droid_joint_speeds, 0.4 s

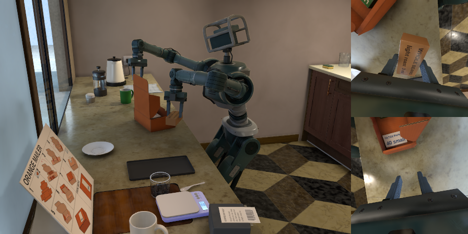R joints 108 44 -84 79 108 -99 -67, 524 -228 229, 7 24 -97, 96 26 13, 40. L joints 121 48 -108 123 -78 91 128, 380 203 129, 9 16 -98, -84 54 1, 56. Torso joints 375. Base. Camera 704 1746 692, -20 -92 -34, -98 21 0

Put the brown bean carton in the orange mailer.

[0.00, 0.00, 0.00, 0.00, 0.00, 0.00, 0.00, 0.64, -0.10, -0.69, 0.19, -0.14, 0.03, -0.17, -0.07, 0.50, -0.001, 0.000, 0.000, 0.000]
